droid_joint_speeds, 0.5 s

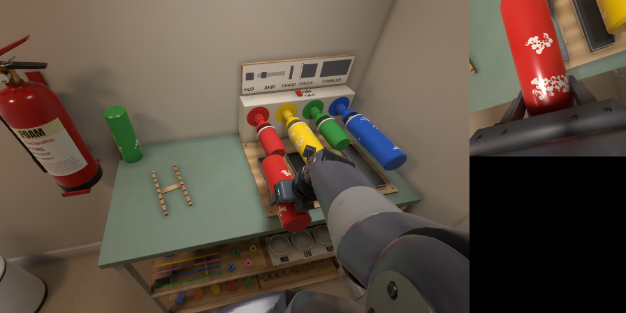R joints 24 -6 125 18 42 -32, 342 -75 127, 40 5 -92, -5 -100 -8, 72. Torso joints 407. Base. Head -12 44. Camera 20 136 637, 70 -15 -69, -21 -98 0

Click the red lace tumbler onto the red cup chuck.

[0.11, 0.11, -0.08, -0.02, -0.07, -0.24, 0.43, 0.000, 0.000, 0.000, 0.000, 0.00, 0.00]
